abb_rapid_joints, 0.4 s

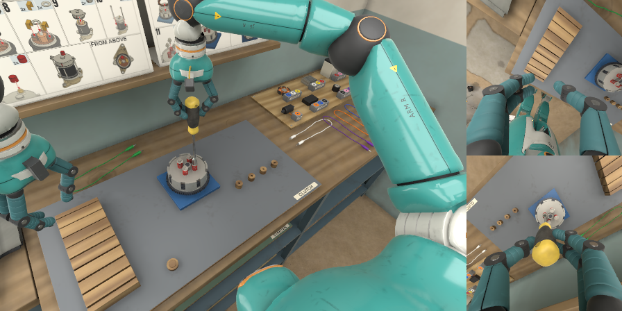R joints 130 46 -100 67 -59 91 164, 563 -119 313, 1 -2 -100, 51 86 -1, 23, tips 0 -21 145, 12 20 146, -12 19 146. L joints 99 64 -54 97 -79 109 -2, 479 209 293, 0 0 -100, 50 -87 0, 30, tips 0 24 145, 12 -23 147, -12 -23 147. Torso joints 456. Base. Camera 130 133 692, 50 -47 -73, -60 -79 9
T_ROB_R: MoveAbsJ [130.2,46.1,-99.9,66.6,-58.9,90.5,164.3], vmax, fine, tool0;
T_ROB_R: g_MoveTo 23.3;
T_ROB_R: Set_thumb [0.0,-20.9,145.3];
T_ROB_R: Set_index [11.5,20.5,146.1];
T_ROB_R: Set_middle [-11.5,18.5,146.5];
T_ROB_L: MoveAbsJ [99.4,64.2,-53.6,96.8,-78.9,109.4,-2.4], vmax, fine, tool0;
T_ROB_L: g_MoveTo 29.6;
T_ROB_L: Set_thumb [0.0,23.8,145.2];
T_ROB_L: Set_index [11.5,-22.8,146.6];
T_ROB_L: Set_middle [-11.5,-23.0,146.8];
Set_torso [456.2];
Set_base [0.0,0.0,0.0];

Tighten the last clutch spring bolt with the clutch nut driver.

T_ROB_R: MoveAbsJ [129.2,45.9,-98.9,66.1,-59.6,90.9,157.0], vmax, fine, tool0;
T_ROB_R: g_MoveTo 24.1;
T_ROB_R: Set_thumb [0.0,-22.4,145.3];
T_ROB_R: Set_index [11.5,21.3,145.8];
T_ROB_R: Set_middle [-11.5,19.3,147.0];
T_ROB_L: MoveAbsJ [99.4,64.2,-53.6,96.7,-78.9,109.3,-2.5], vmax, fine, tool0;
T_ROB_L: g_MoveTo 29.5;
T_ROB_L: Set_thumb [0.0,23.9,145.2];
T_ROB_L: Set_index [11.5,-22.2,146.5];
